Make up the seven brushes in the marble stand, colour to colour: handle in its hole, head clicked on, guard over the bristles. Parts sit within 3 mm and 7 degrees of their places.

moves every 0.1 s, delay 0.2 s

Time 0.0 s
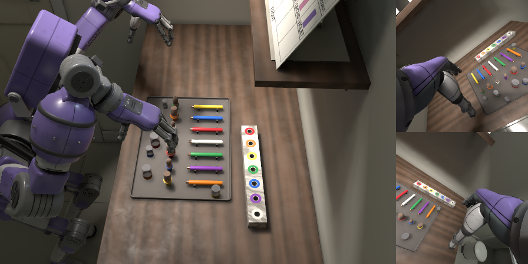C550 R468679396500600500600500492096t515488623i521606624m504606625r487607622e411689365 L460691500500600500400500509096t515512623i521394624m504394625r487393622e422694555

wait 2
Li501500500r500511501
Li502500500m501500500r500542494
Lm502500500r502564467
Li502500500r503553448
Lr503526454
Lr501504475
Lr500500492
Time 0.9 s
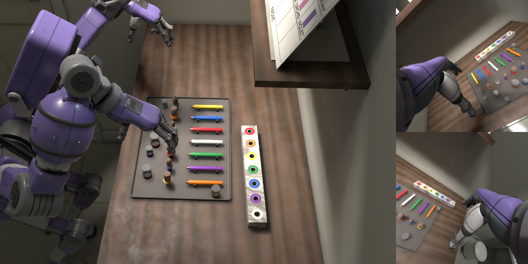C550 R468679396500600500600500492096t515488623i521606624m504606625r487607622e411689365 L460691500500600500400500509096t515512623i523395624m506394625r490459582e422694555

Lr500499496
R500498500 L500498500
R499493500e499494501 L499493500e499494500
R498487500e497487501 L498487500e498488500
R498482500e496482501 L498482500e497483500
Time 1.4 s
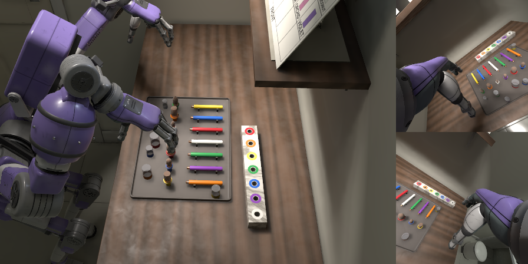C550 R468678396500600500600500492096t515488623i521606624m504606625r487607622e411688365 L460690500500600500400500509096t515512623i524395624m506394625r490459567e422693555

R499477500e497478503 L499478500500500499500e497480498
R500473500500500499500e497475505 L500474500e498477496
R500474501e497476505 L500475500e498478496
R500478500e497478504 L500477500e498479497
R500481500e497480502 L500481500e498481498
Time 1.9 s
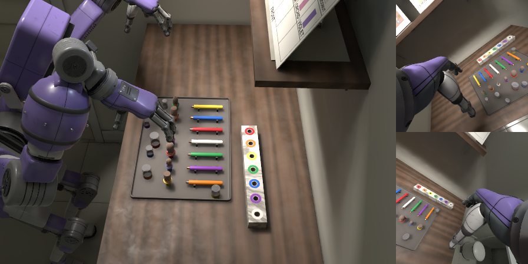C550 R467667396501600500600499492096t515488623i521606624m504606625r487607622e409678367 L460680500501600500400501509096t515512623i524395624m506394625r490459566e421684554

R500483500e497482501 L500483500e498483499
R500483500e498482501 L500483500e498483499
R500481500e498480502 L501480500e498481498
R500480500e497479502 L501480500e498481499
R501480500e498479503 L500480500e498481498
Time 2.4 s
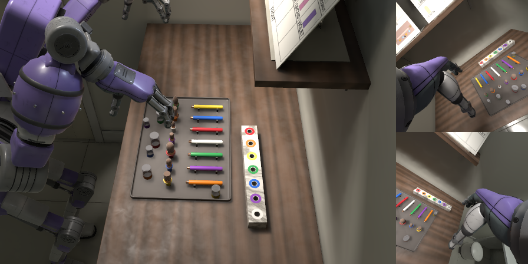C550 R467657396501600500600499491096t515488623i521606624m504606625r487607622e408667369 L460669500501600500400501508096t515512623i524395624m506394625r490459566e420674553

R501481500e498480503 L500481500e499482499
R500480500e498480503 L500480500e499481498
R500480500e498479503 L500480500e498481498
R500481500e498480503 L500481500e498482499
R500482500e498481502 L500482500e499482499
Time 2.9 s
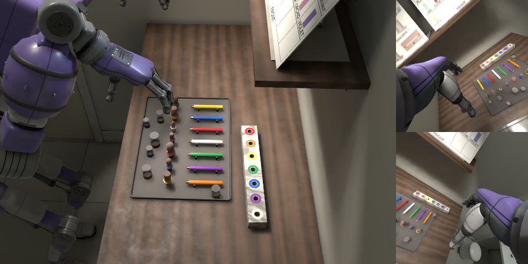C550 R468646396501600500600499492096t515488623i521606624m504606625r487607622e406656370 L460658500501600500400501509096t515512623i524395624m506394625r490459566e419663552

R501481500e498480502 L501481500e499481499
R501480500e498478502 L501480500e499480498
R501481500e497479502 L501481500e499481499
R501485500e498482500 L501485500e499483500
R501491500500500501500e499487498 L501491500500500501500e499487502
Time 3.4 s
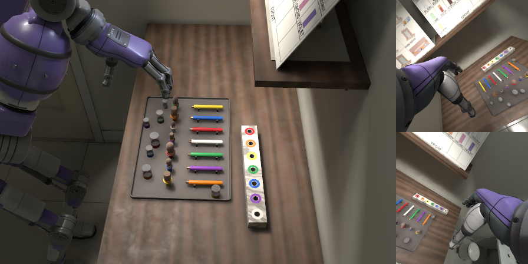C550 R468635396501600500600499491096t515488623i521606624m504606625r487607622e405645371 L460647500501600500400501509096t515512623i524395624m506394625r490459566e418653551

L501497500
R501500500
hold
hold
hold
